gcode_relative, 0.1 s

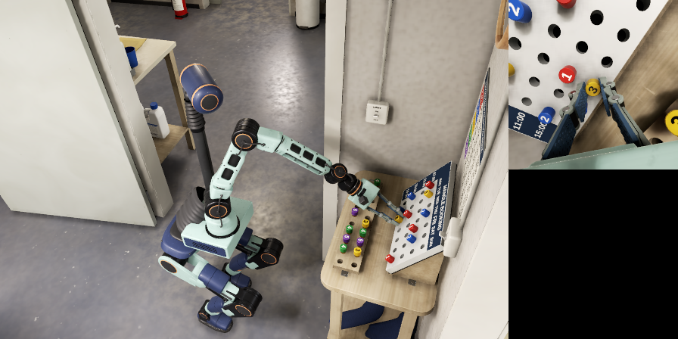R 710 122 840, 82 0 -57, -40 -71 -58, 24. Base. Camera 748 -1003 2115, -34 65 -68, 92 38 -10

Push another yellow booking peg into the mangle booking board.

G91 G1 X0.0 Y0.0 Z0.0 A0.1 B-0.1 C0.1 S45.0
